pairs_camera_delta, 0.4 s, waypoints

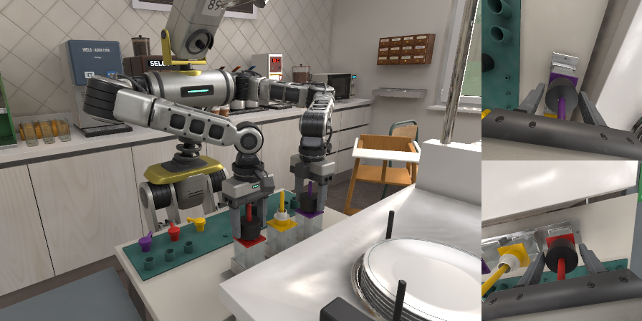R 20 151 680, 3 95 30, -79 21 -58, 64. L 186 110 800, 2 95 30, 58 23 -78, 64. Base. Camera 1279, -2 -95 -30

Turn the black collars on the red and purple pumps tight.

R: position x=+0 y=-1 z=-1 rotation rx=+0.0 ry=-0.3 rz=-0.1 | L: position x=+0 y=+0 z=+0 rotation rx=+0.0 ry=-0.3 rz=-0.1
